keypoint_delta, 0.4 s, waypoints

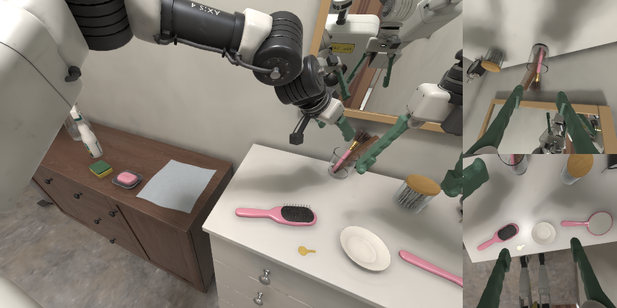R 325 251 254, 0 100 0, 91 0 -41, 124. L 297 269 467, 67 63 38, -50 1 87, 70. Camera 483, 0 61 79, 100 0 0

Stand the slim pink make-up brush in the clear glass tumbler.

done
